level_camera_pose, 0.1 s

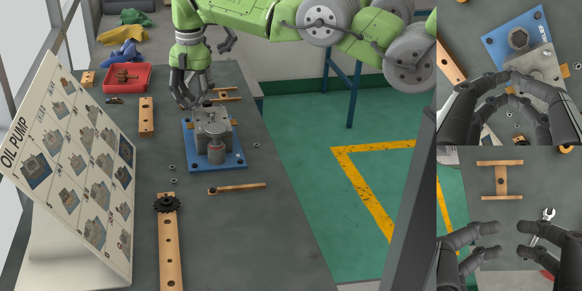R -19 496 1274, 0 100 0, -99 0 -13, 18, tips 18 -17 131, 18 17 130, -18 17 130, -18 -17 130. L -70 503 979, 0 100 0, 94 0 -34, 0, tips 19 8 145, 18 -6 145, -18 -6 146, -18 4 145. Base. Camera 606, -1 54 84, 100 2 0
R495624568500600500401500487018t500500500i500500500m500500500r500500500 L483626495500600500594500466000t500500500i500500500m500500500r500500500 B500500500

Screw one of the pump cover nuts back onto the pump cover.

Ri500499500 Lt500486493i500519489m500522488r500478487
